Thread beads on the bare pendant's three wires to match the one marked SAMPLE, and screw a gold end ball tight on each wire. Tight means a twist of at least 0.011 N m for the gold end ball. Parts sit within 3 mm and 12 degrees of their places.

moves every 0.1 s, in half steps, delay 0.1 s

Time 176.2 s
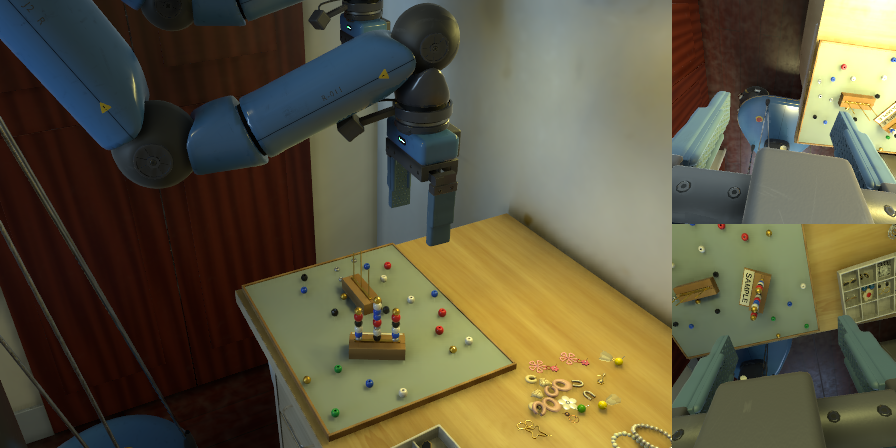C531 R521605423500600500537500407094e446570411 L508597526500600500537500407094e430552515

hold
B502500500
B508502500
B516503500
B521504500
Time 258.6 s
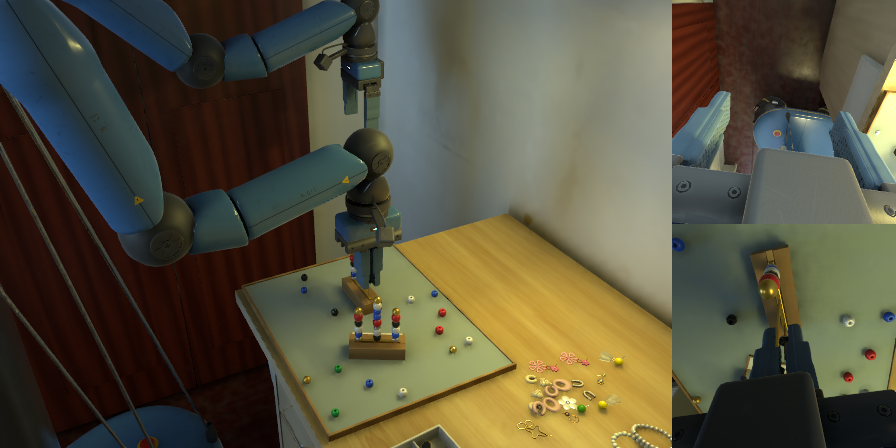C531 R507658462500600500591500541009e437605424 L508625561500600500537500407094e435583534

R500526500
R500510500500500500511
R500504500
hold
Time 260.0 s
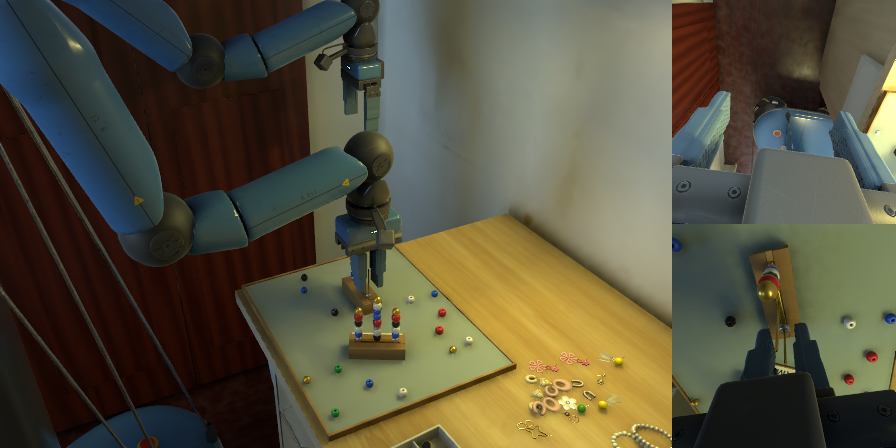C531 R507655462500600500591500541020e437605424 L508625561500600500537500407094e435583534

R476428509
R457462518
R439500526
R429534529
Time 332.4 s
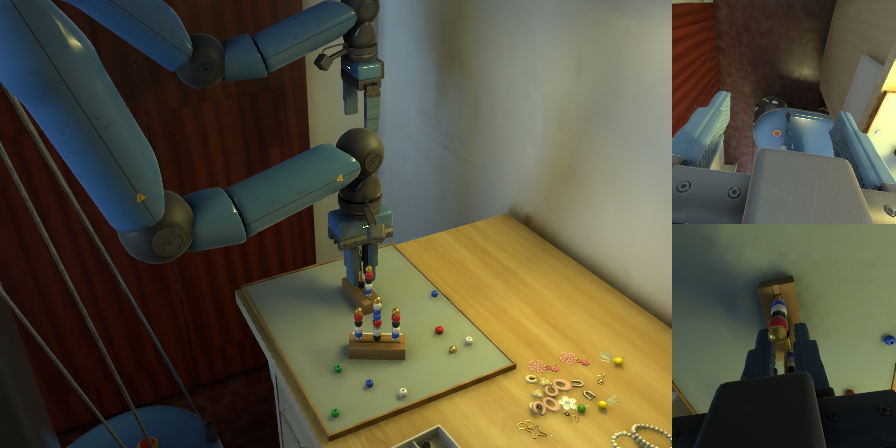C531 R504657468500600500591500541020e437604425 L508625561500600500537500407094e435583534

R500440500
R500446500500492500500
R500468500500460500500
R502488500498434500500
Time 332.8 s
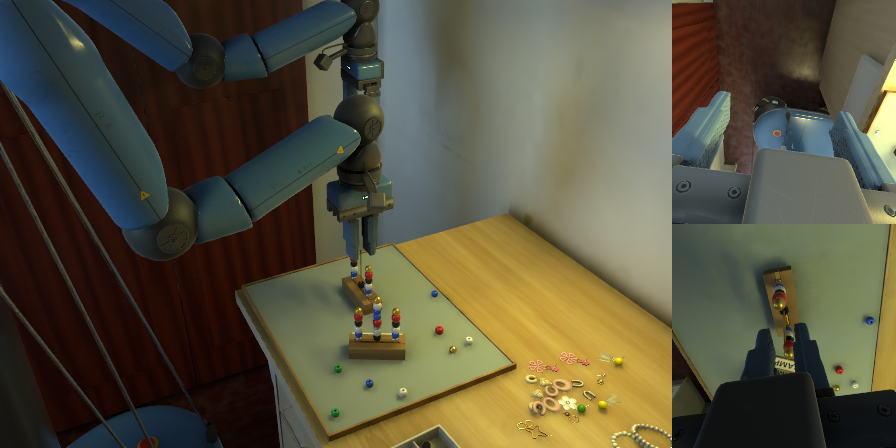C531 R504644468501600500590499543020e438604426 L508625561500600500537500407094e435583534

R510492494498452500500
R521494483500482502500
R543508466
R564526452
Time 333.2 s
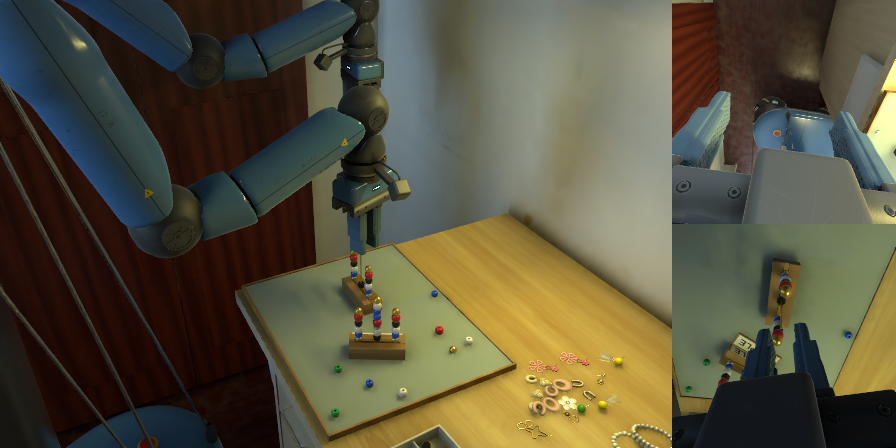C531 R507642466500600500571500570020e440603427 L508625561500600500537500407094e435583534

R574536447
R574542445
R574544445
R574542443
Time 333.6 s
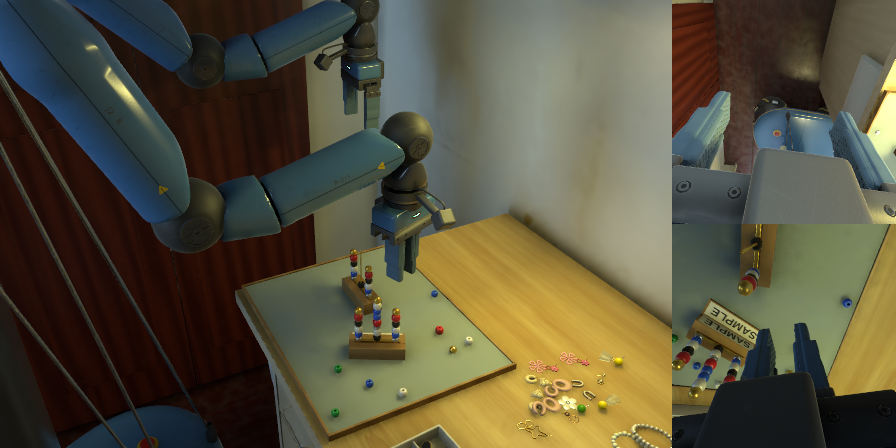C531 R522650455499600500571501570020e449601425 L508625561500600500537500407094e435583534

R574540443
R574540447
R562532456
R545522466
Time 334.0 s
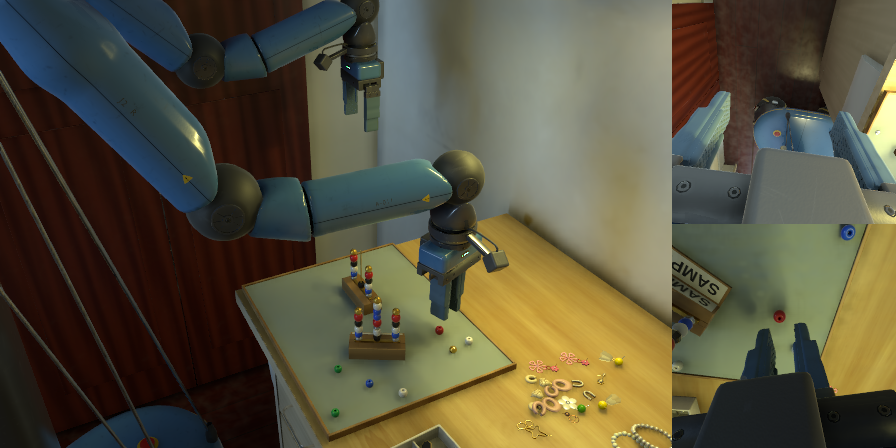C531 R538659443499600500571501570020e462594423 L508625561500600500537500407094e435583534

R525512479
R510504492
R504500498
hold
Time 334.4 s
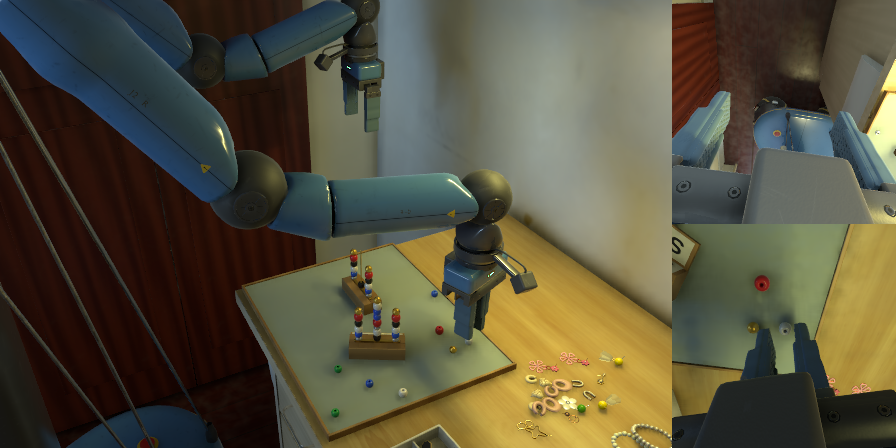C531 R545663438499600500571500570020e468590422 L508625561500600500537500407094e435583534

hold
R500514500
R500526500
R500524500
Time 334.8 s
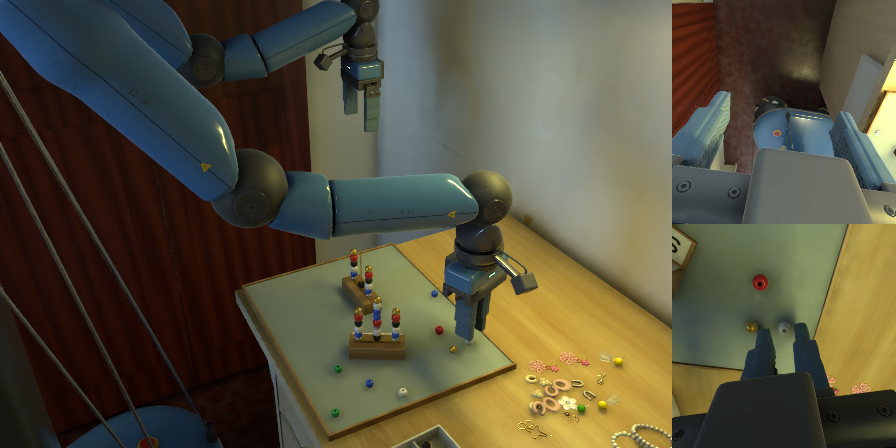C531 R545664438500600500571500570020e469590422 L508625561500600500537500407094e435583534

R500518500
R500512500
R500506500
hold
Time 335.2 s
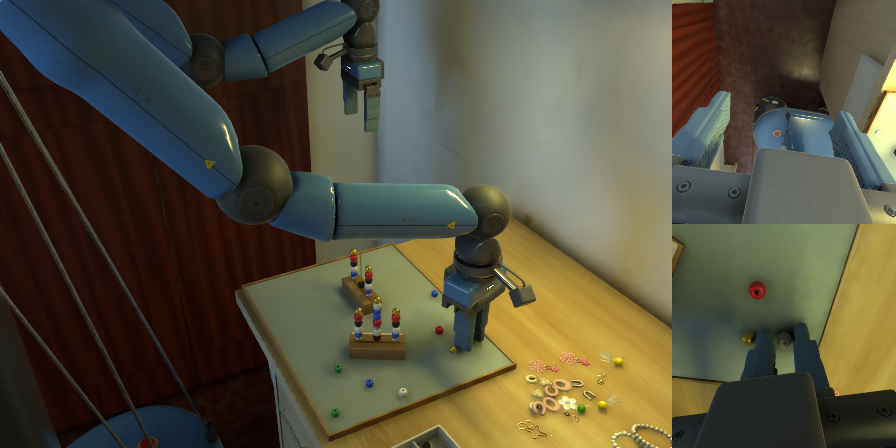C531 R545669438500600500571500570020e470589423 L508625561500600500537500407094e435583534

hold
R500500500500500498488
hold
hold
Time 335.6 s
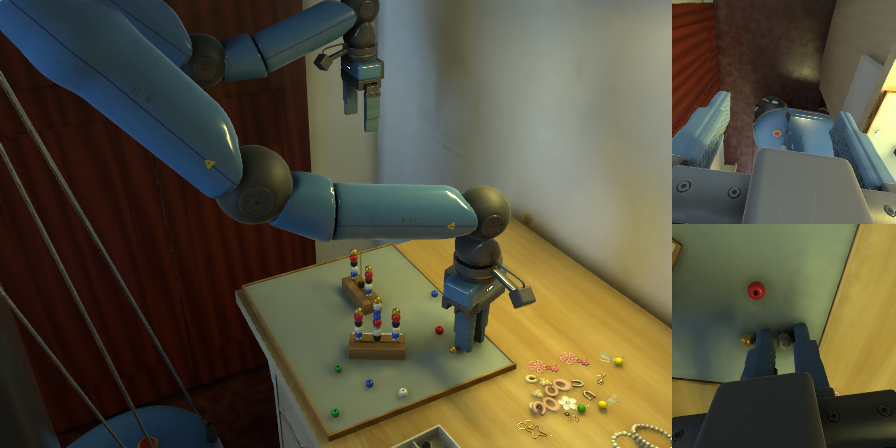C531 R545669438500600500571500570020e470589422 L508625561500600500537500407094e435583534

hold
R498496502500502500500
R494484504500506500500
R484472511500510500500
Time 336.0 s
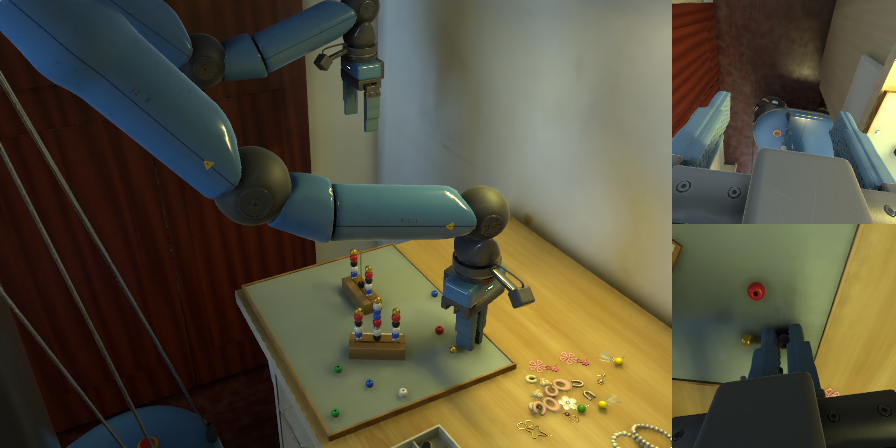C531 R545669438500600500572500570011e469590423 L508625561500600500537500407094e435583534

R461460527500512500500
R440450544500512500500
R428448553500512502500
R424448555500512502500
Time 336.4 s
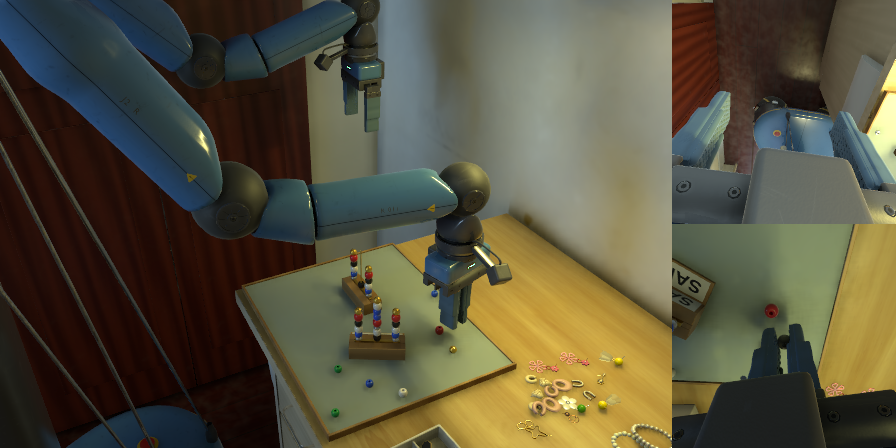C531 R536659445501600500578499562011e456597424 L508625561500600500537500407094e435583534

R424450555500512502500
R424452555500512502500
R426454555500512502500
R428456553500512502500
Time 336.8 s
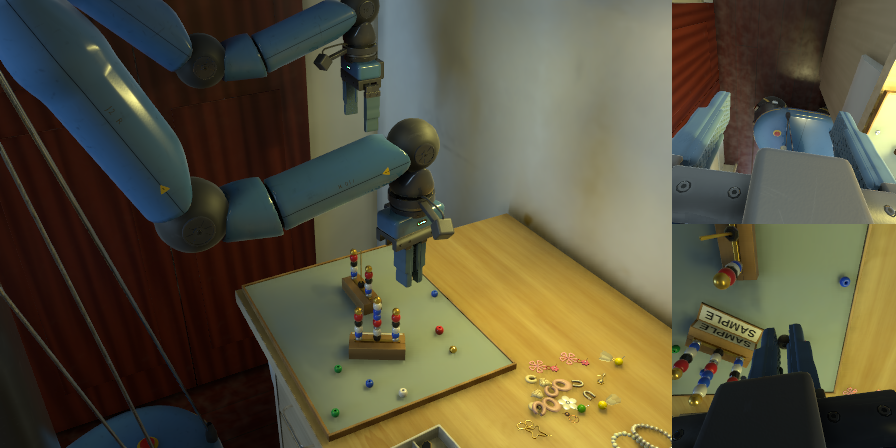C531 R521649456501600500583500556011e447601425 L508625561500600500537500407094e435583534

R438464546500512502500
R451474536502512500500
R467482525502512500500
R479488515500512502500
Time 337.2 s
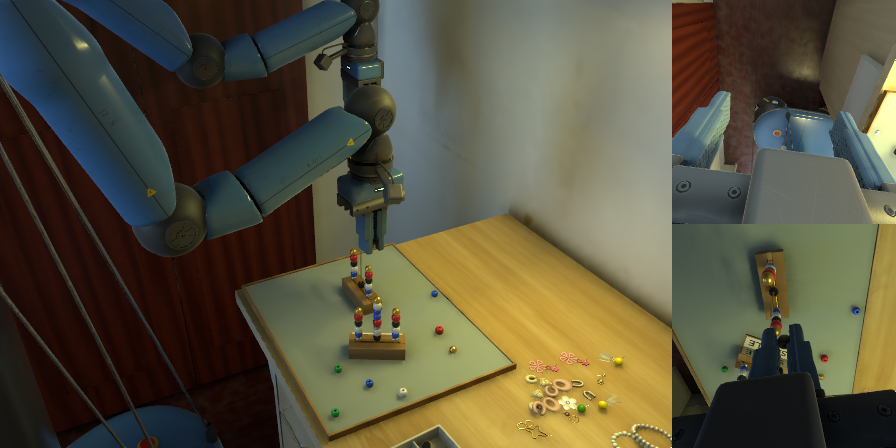C531 R508641466501600500588499548011e440603426 L508625561500600500537500407094e435583534

R488496510500510502500
hold
R498500502
hold
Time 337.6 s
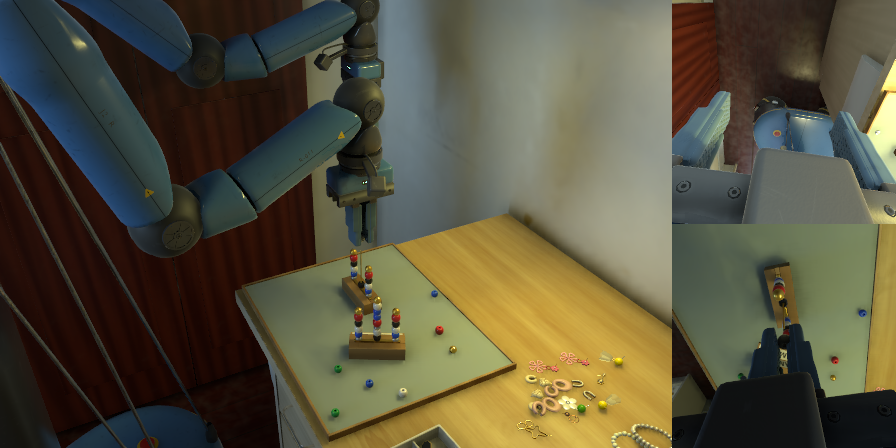C531 R505639468500600500591500541011e439603427 L508625561500600500537500407094e435583534

hold
hold
R500512498
R500524498500502500500
R498522500
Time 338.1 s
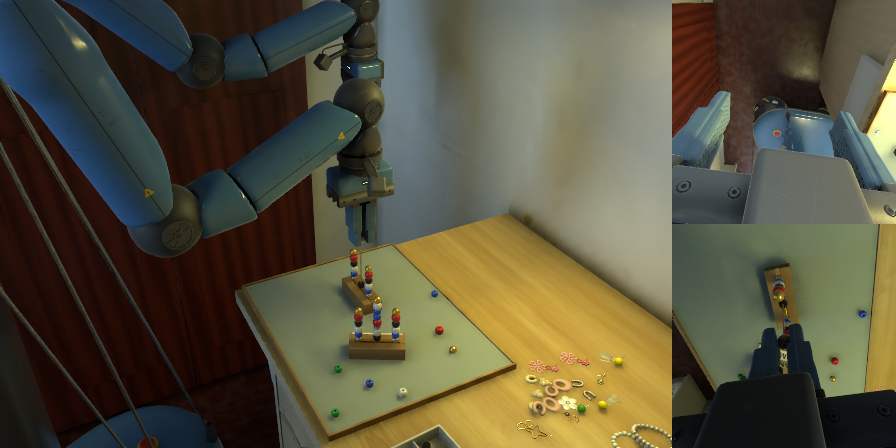C531 R505640468500600500591500542011e439604427 L508625561500600500537500407094e435583534

R498516500500500500500
R500516500
R500522500
R500536500
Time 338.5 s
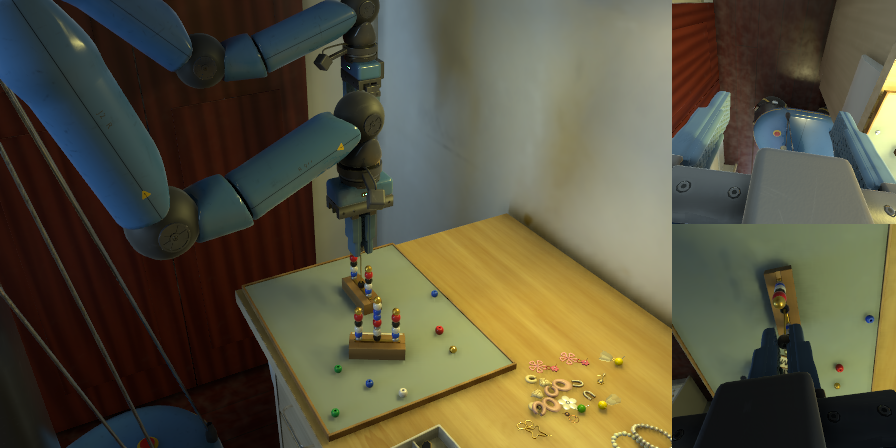C531 R504645468500600500591500541011e438604426 L508625561500600500537500407094e435583534

R500548500
R500554500
R500552500
R498534500
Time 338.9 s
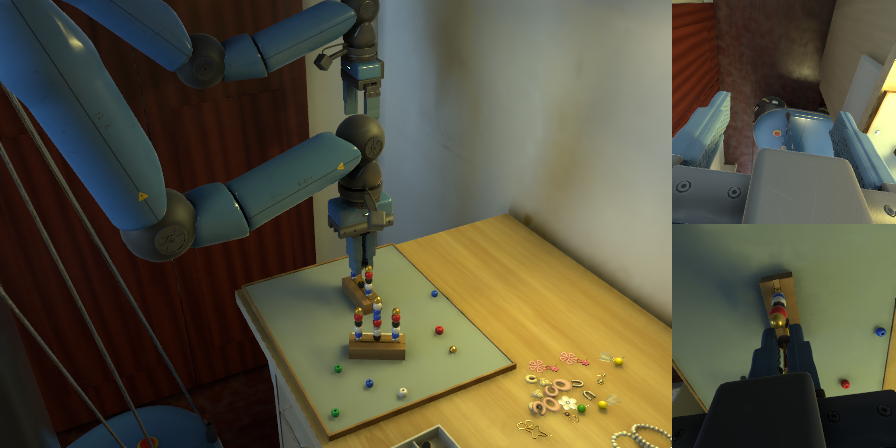C531 R504655468500600500591500541011e437604426 L508625561500600500537500407094e435583534

R498514500500500500509
hold
hold
hold
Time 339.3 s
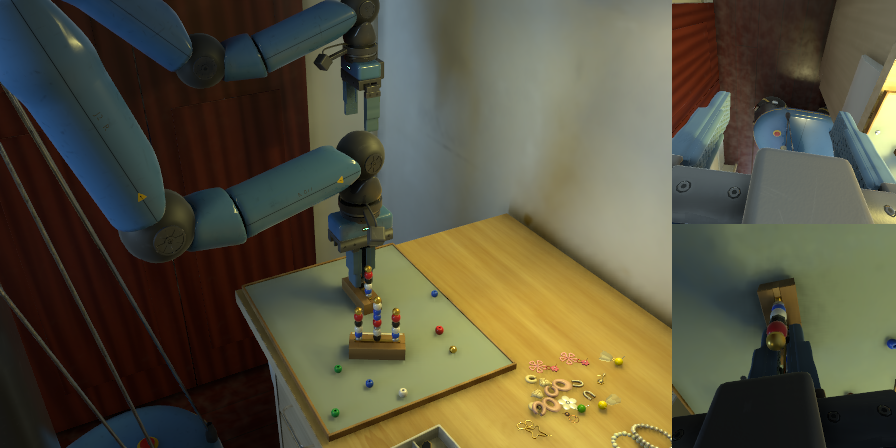C531 R504660468500600500591500541013e437604425 L508625561500600500537500407094e435583534

hold
hold
hold
R500482498
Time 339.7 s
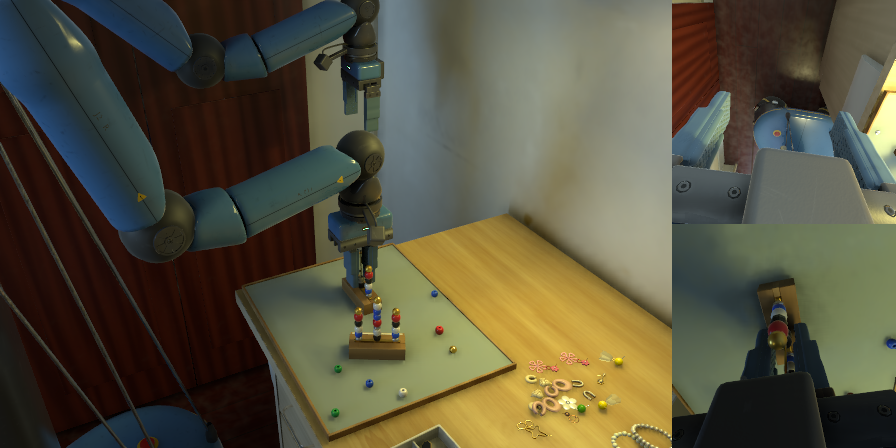C531 R504660468500600500591500541020e437604425 L508625561500600500537500407094e435583534

R500462500
R500436500
R500414502
R500418508500500500500
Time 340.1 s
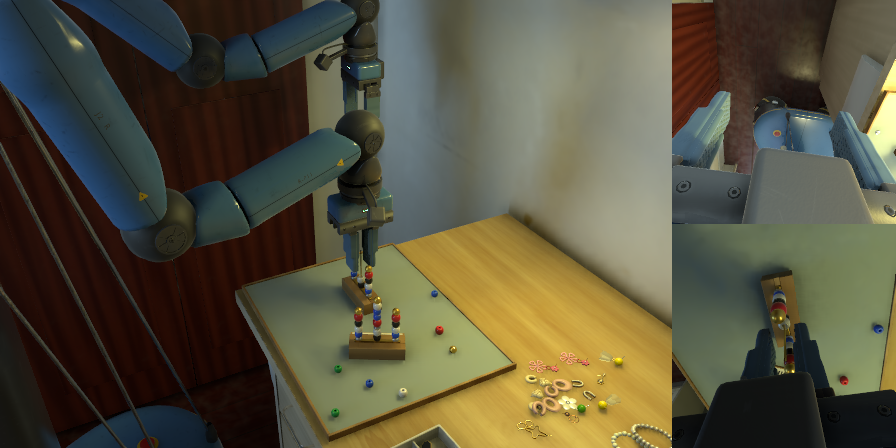C531 R504649468500600500591500541020e437604426 L508625561500600500537500407094e435583534

R497438522
R494480544
R494522564
R491548576
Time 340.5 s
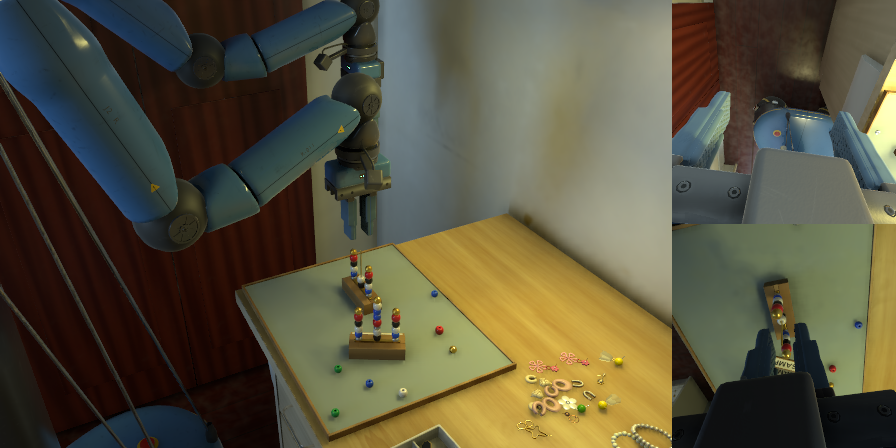C531 R503641477500600500591500541020e441602431 L508625561500600500537500407094e435583534

R491562578
R491564578
R491560572
R494554544
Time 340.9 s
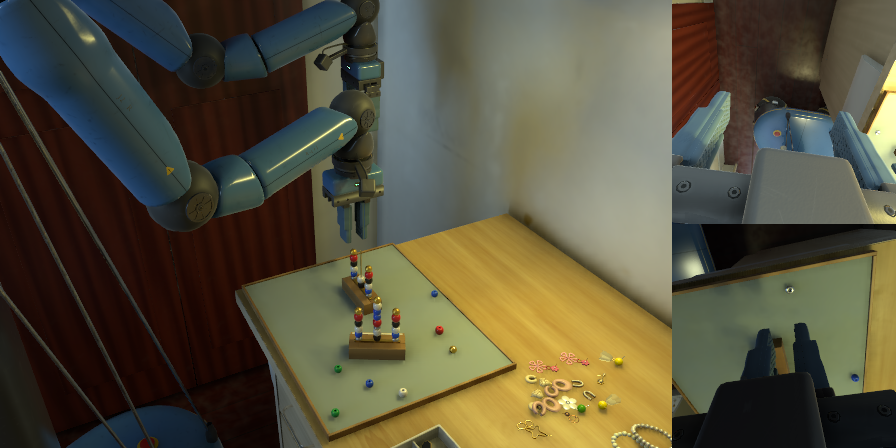C531 R502654492500600499591501541020e443600437 L508625561500600500537500407094e435583534

R499546516
R500532502
R500516500
hold
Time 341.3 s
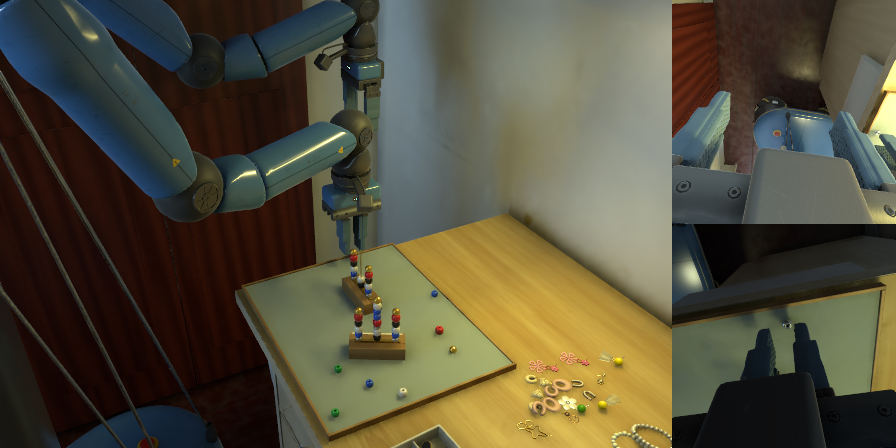C531 R501662496500600500591500541020e444598440 L508625561500600500537500407094e435583534

R500500500
hold
hold
R504514498
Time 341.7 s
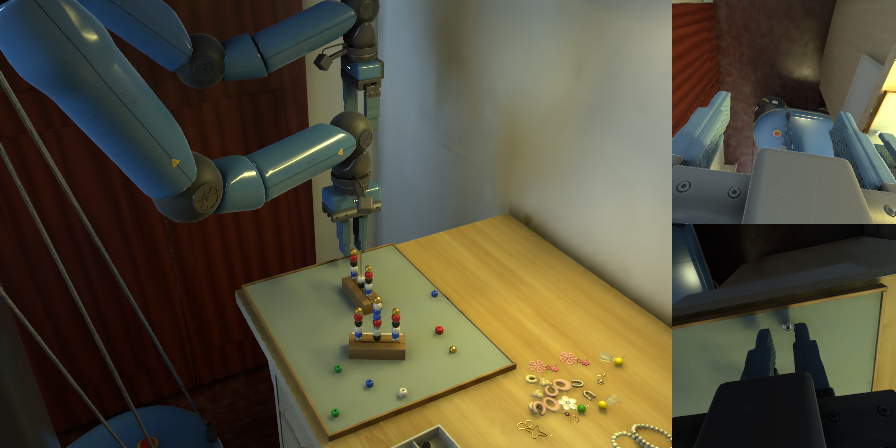C531 R501663496500600500591500541020e444598440 L508625561500600500537500407094e435583534

R506526498
R504526500
R502520500
R500512500
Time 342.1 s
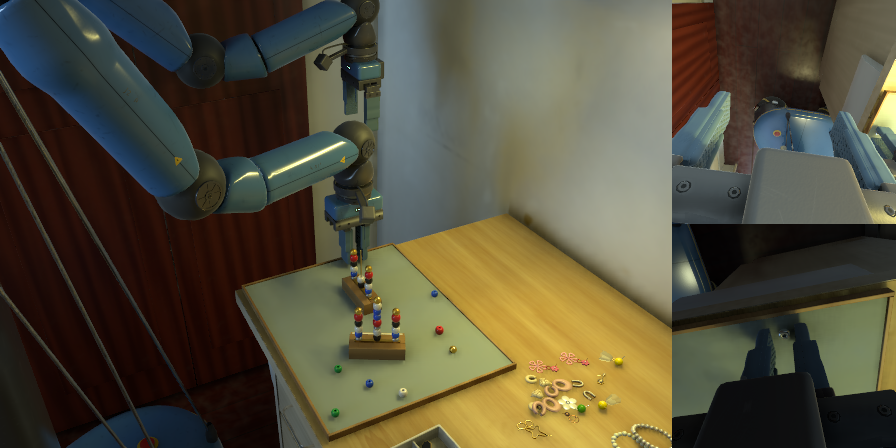C531 R502668496500600500591500541020e446598441 L508625561500600500537500407094e435583534

R500506500
hold
hold
R500500500500500500488
hold
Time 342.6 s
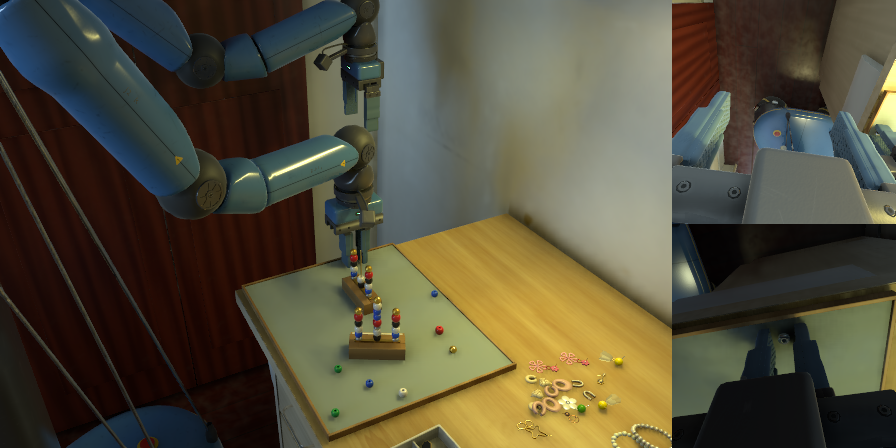C531 R502669496500600500591500541020e446598441 L508625561500600500537500407094e435583534

hold
hold
R498496498
R498484498
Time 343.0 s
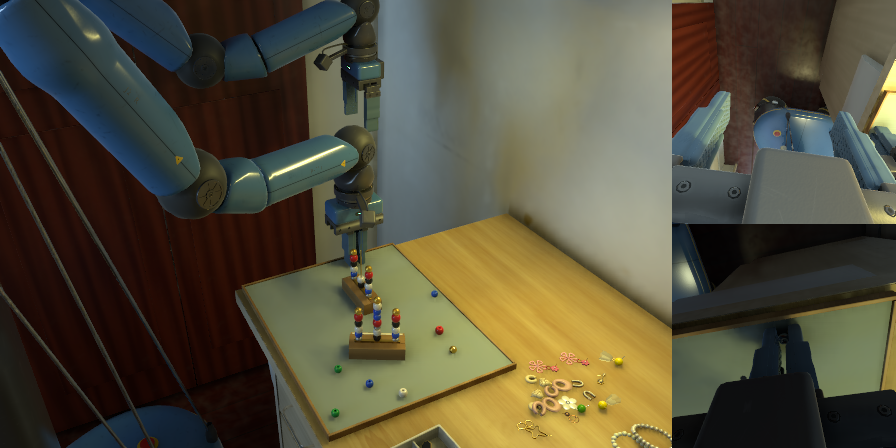C531 R502669496500600500591500541009e446598441 L508625561500600500537500407094e435583534

R500466496500500500497
R503442486500500500505
R503422470
R504420450
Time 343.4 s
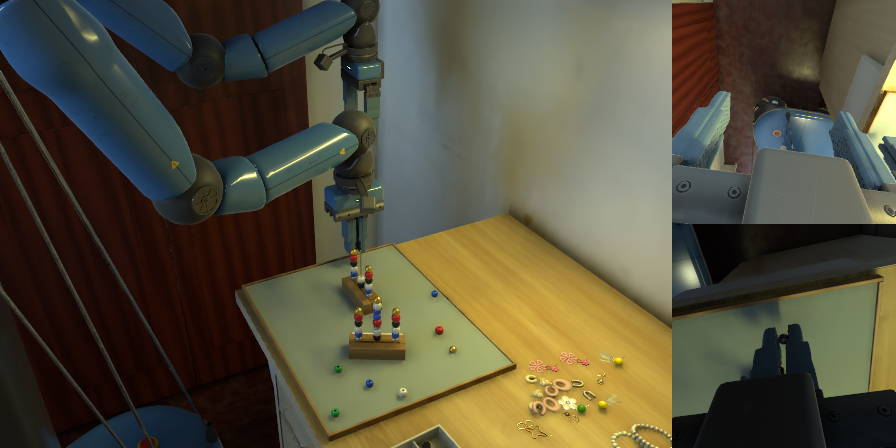C531 R503659494500600500591500541009e444599439 L508626561500600500537500407094e435583534

R502428434
R505438426
R507450424
R504466432
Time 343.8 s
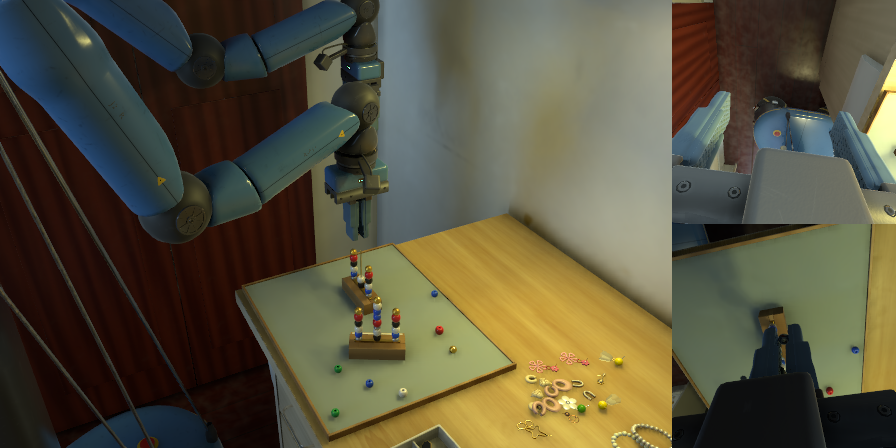C531 R504644479500600501591500541009e442602432 L508625561500600500537500407094e435583534

R504478446
R503488462
R503494478
R500498488
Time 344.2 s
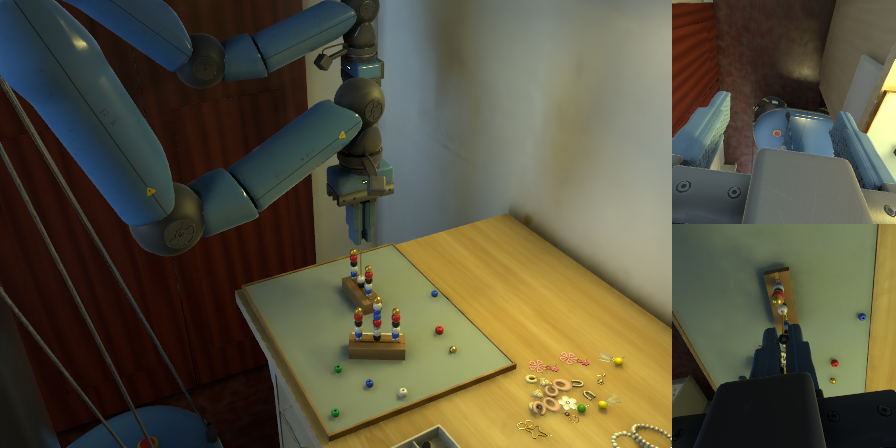C531 R505640468500600500591500541009e440603427 L508625561500600500537500407094e435583534

R500500494
hold
hold
hold
R498512500
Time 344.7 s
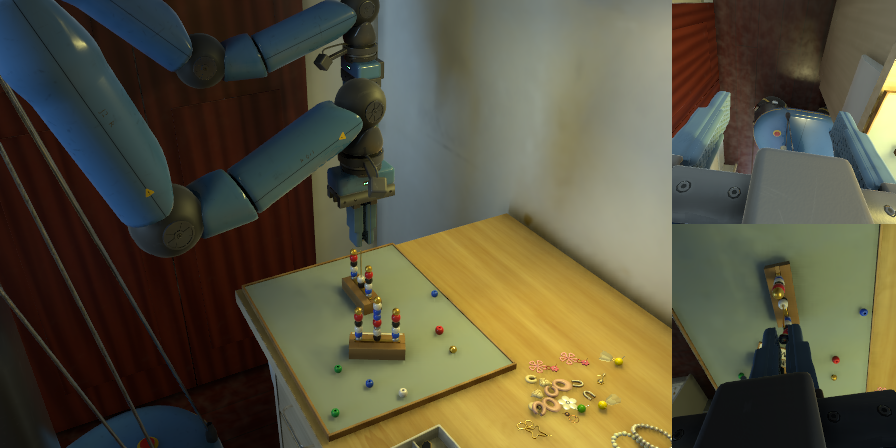C531 R505640468500600500591500541009e440603427 L508625561500600500537500407094e435583534

R498524500
R500524498
R500516500
R500516500
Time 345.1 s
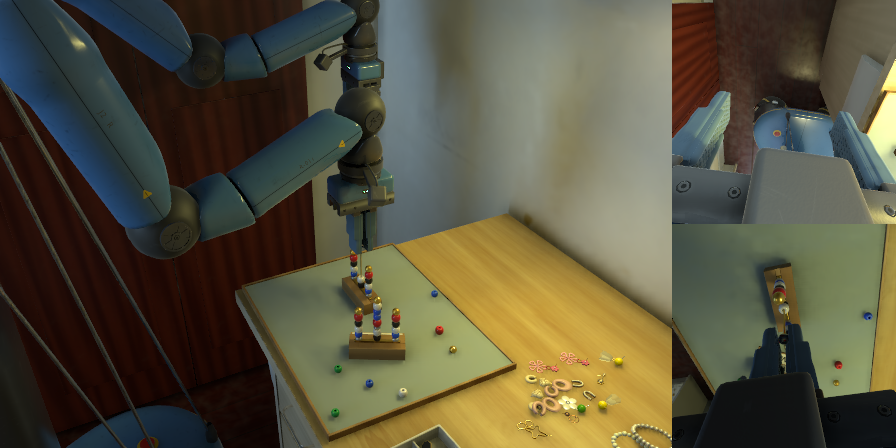C531 R505644467500600500591500541009e439604426 L508625561500600500537500407094e435583534

R500520500
R500530500
R500538500
R500542500
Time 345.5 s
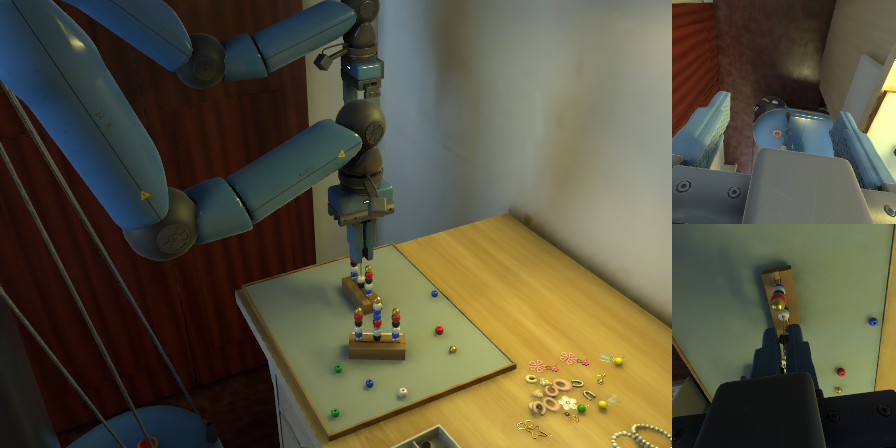C531 R505650467500600500591500541009e438604426 L508625561500600500537500407094e435583534

R498540500
R498526500
R500512500500500498514
R500504500500500500511
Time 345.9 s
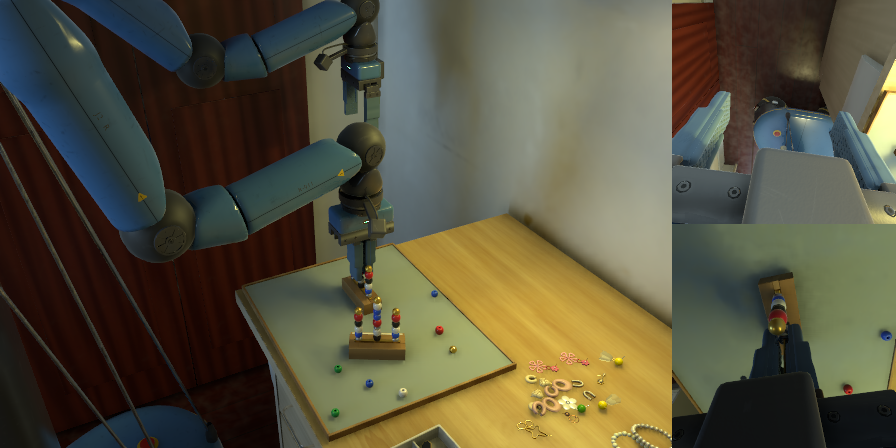C531 R505657468500600500591500541009e437604425 L508625561500600500537500407094e435583534

hold
hold
hold
hold
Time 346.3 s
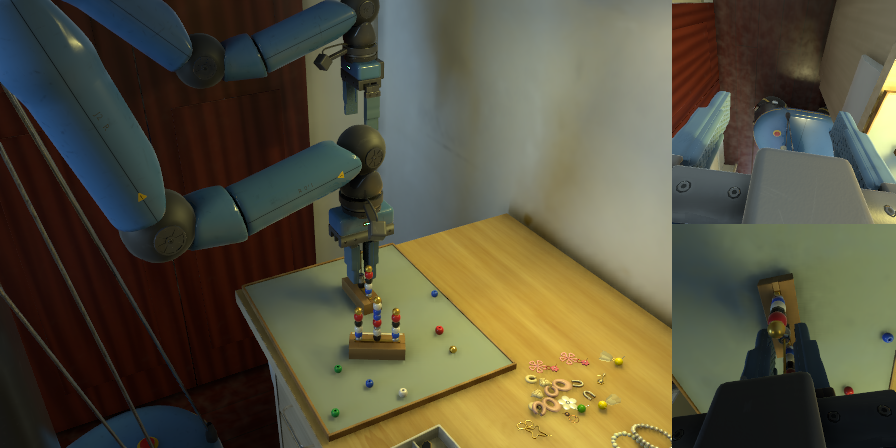C531 R505657468500600500591500541020e437604425 L508625561500600500537500407094e435583534

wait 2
R500482500
R500462500
R500436498
R502418496
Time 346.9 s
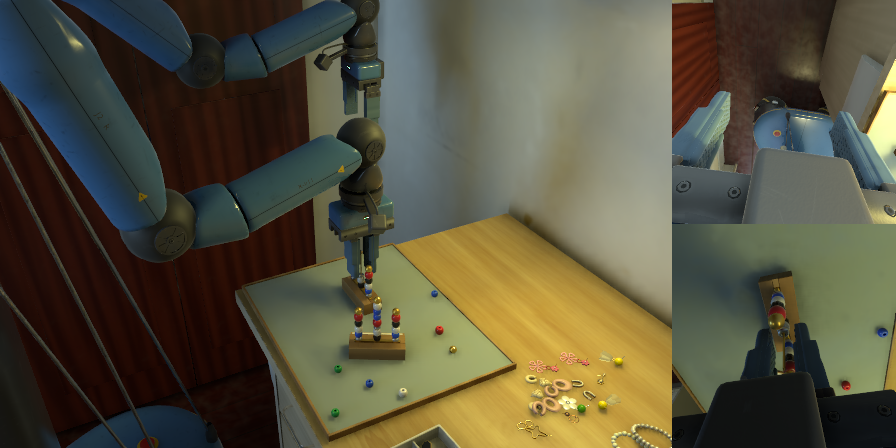C531 R505652467500600500591500541020e438604426 L508625561500600500537500407094e435583534

R512432490500500500500
R525462481
R543504466500500500500
R560540454
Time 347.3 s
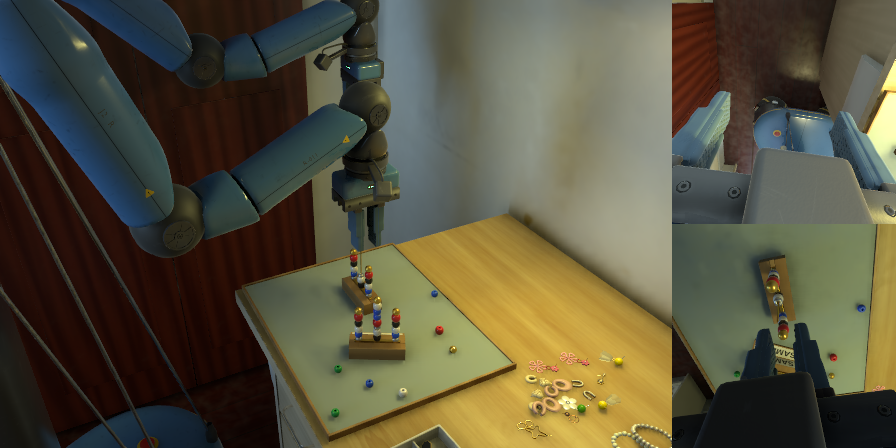C531 R509640464500600500591500541020e442603426 L508625561500600500537500407094e435583534

R566558448
R564562448
R564562450
R564558450
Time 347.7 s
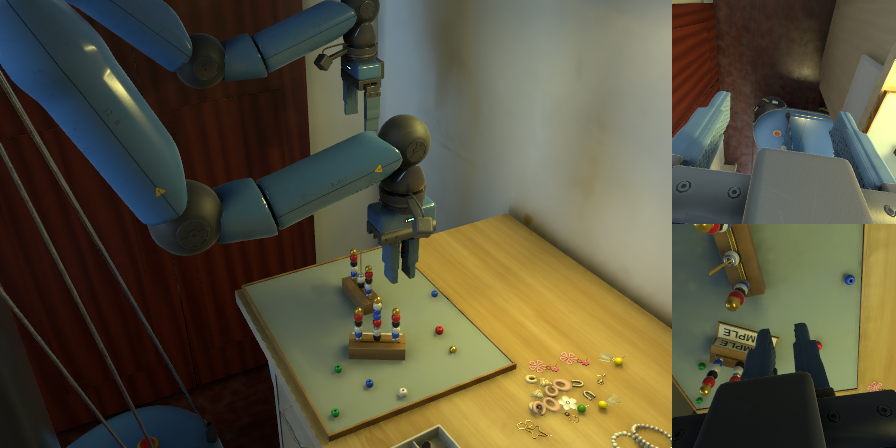C531 R523653453499600500591500541020e450600424 L508625561500600500537500407094e435583534

R554546458
R541534467
R527518479
R512508490
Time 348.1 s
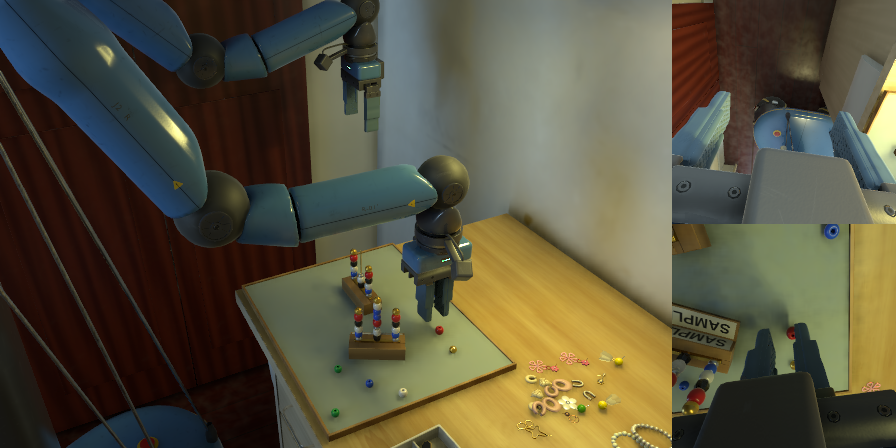C531 R533662445500600500591500541020e456597423 L508625561500600500537500407094e435583534

hold
hold
hold
R500514500
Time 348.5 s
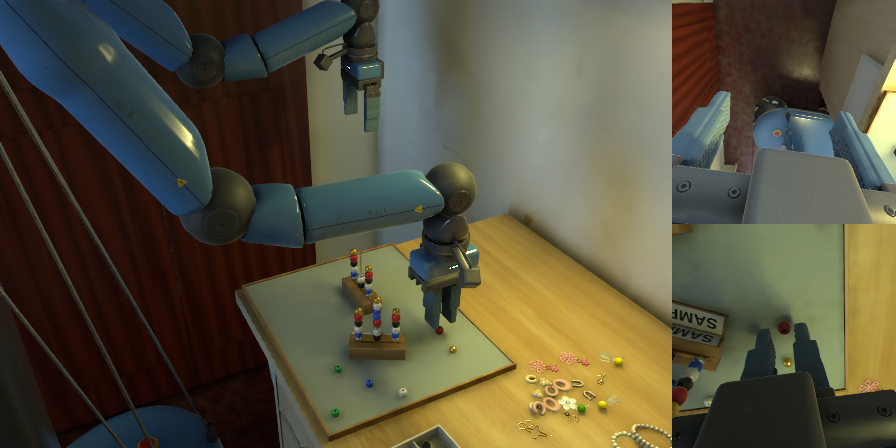C531 R535663444500600500591500541020e458597423 L508625561500600500537500407094e435583534

R500526500
R500524500
R500518500
R500510500
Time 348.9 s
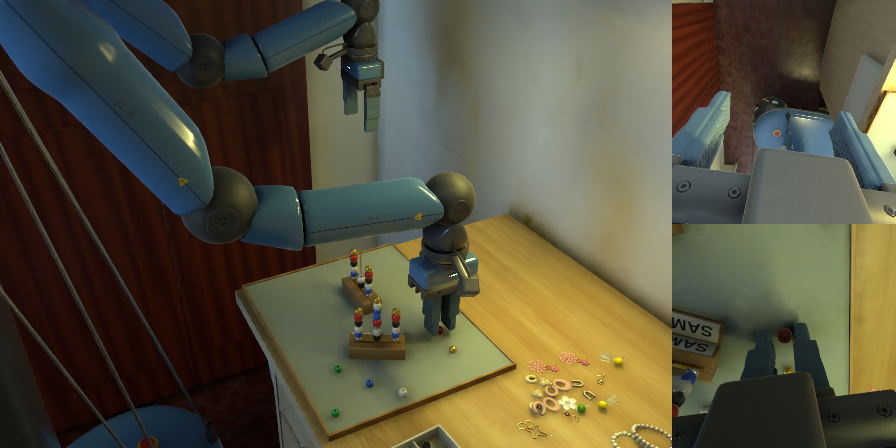C531 R535667444500600500591500541020e458596423 L508625561500600500537500407094e435583534

R498506500
R500502500
hold
hold
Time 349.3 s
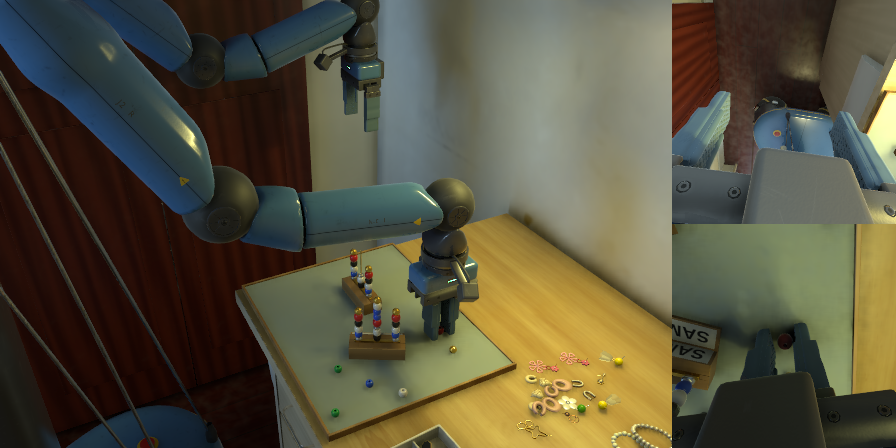C531 R535669444500600500591500541020e459596423 L508625561500600500537500407094e435583534

R500500500500500500489
hold
hold
hold
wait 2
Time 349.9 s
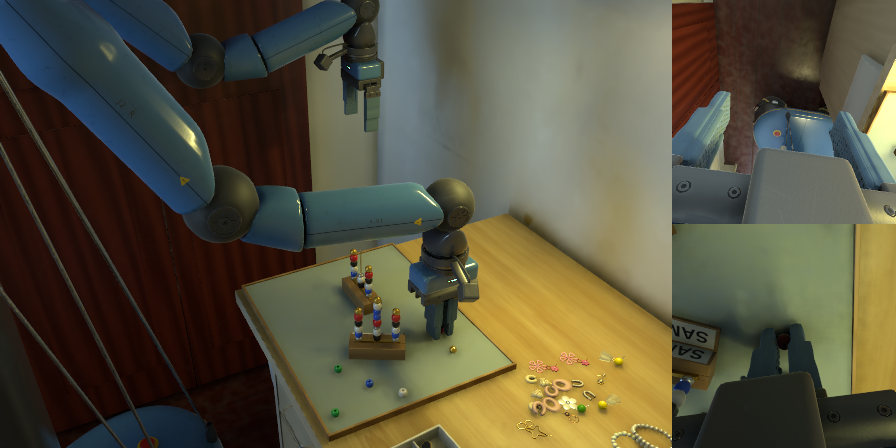C531 R535669444500600500591500541013e459596423 L508625561500600500537500407094e435583534

R498496500
R496482502500500500496
R492464506
R471444521
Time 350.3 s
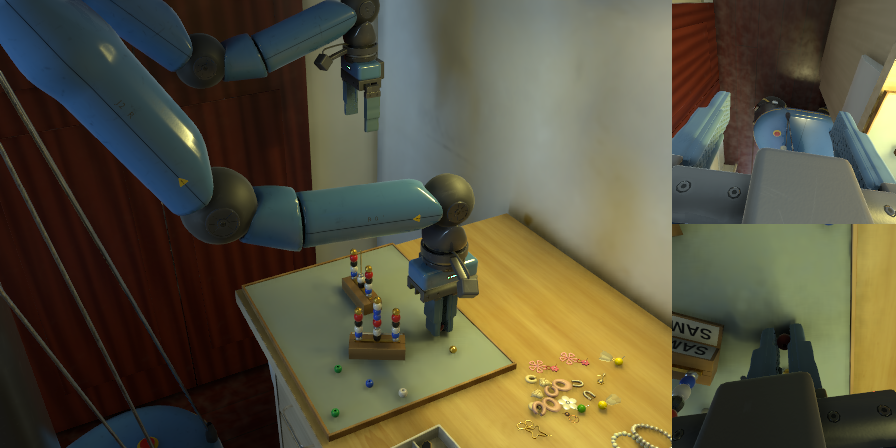C531 R534666444500600500591500541013e458597423 L508625561500600500537500407094e435583534

R451432538
R436432550
R430436555
R428442557
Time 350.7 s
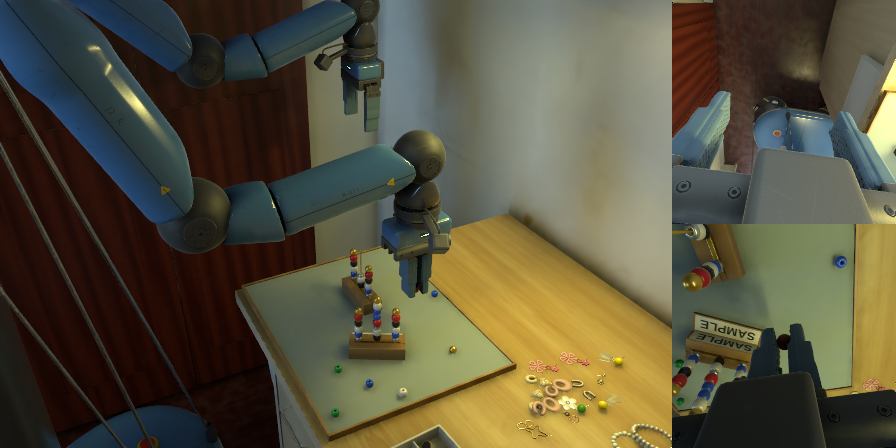C531 R521650455501600500591499541013e447601425 L508625561500600500537500407094e435583534

R430448555
R438460548
R451470538
R465480527
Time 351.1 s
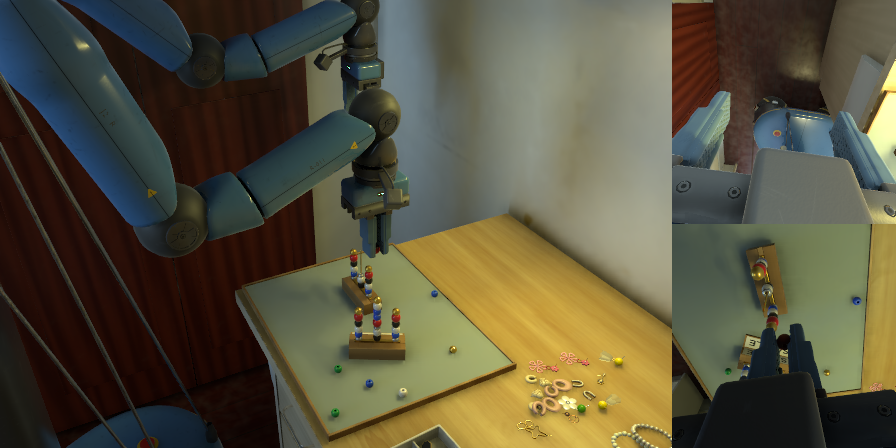C531 R509641464501600500591499541013e442603426 L508625561500600500537500407094e435583534

R477488517
R488496510
R494500504
R498500502
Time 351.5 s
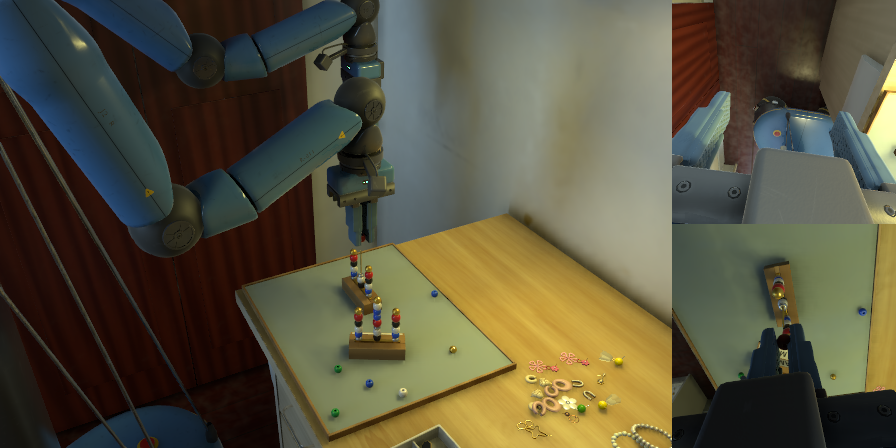C531 R505639468500600500591500541013e440603427 L508625561500600500537500407094e435583534

hold
hold
R498512500
R498524500
R500524500
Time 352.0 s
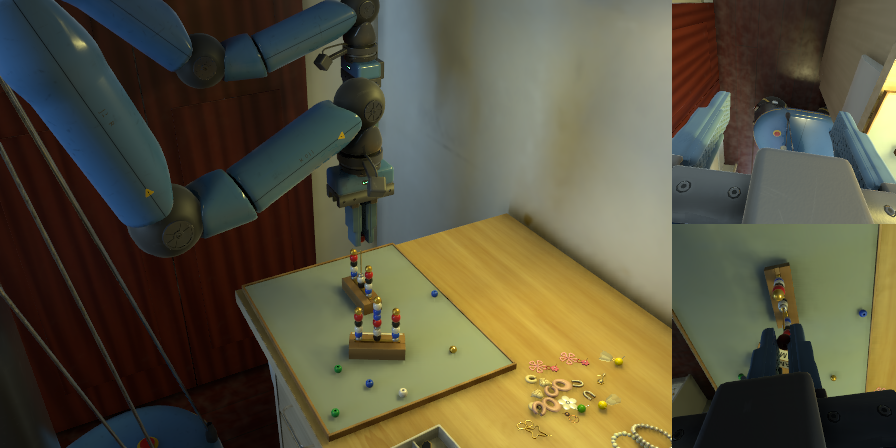C531 R504640468500600500591500541013e439604427 L508625561500600500537500407094e435583534

R500516500
R500516500
R500520500
R500528500
